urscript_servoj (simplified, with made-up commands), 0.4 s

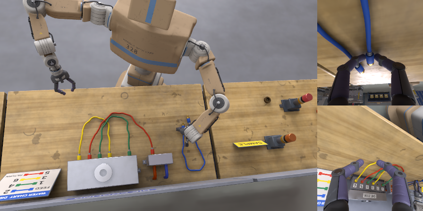R joints 118 67 -124 116 -53 6 0, 400 -333 141, 27 31 -91, -75 66 0, 31, tips 0 -24 146, 0 23 146. L joints 92 42 -123 75 -73 25 -131, 330 388 17, -35 -11 -93, 31 -95 0, 19, tips 0 18 146, 0 -18 147. Torso joints 558. Base. Camera 748 148 1426, -34 3 -94, -32 94 14
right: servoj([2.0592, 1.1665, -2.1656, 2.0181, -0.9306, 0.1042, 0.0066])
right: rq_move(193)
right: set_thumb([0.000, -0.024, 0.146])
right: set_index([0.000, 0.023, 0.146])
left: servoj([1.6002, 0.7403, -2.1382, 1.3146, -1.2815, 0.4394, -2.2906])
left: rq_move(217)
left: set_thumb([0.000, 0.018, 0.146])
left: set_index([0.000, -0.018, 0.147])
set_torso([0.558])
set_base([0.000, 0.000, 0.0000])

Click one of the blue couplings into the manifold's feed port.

left: servoj([1.5977, 0.7402, -2.1392, 1.3136, -1.2800, 0.4378, -2.2903])
left: rq_move(255)
left: set_thumb([0.000, -0.008, 0.134])
left: set_index([0.000, 0.019, 0.126])
set_base([0.000, 0.000, 0.0002])
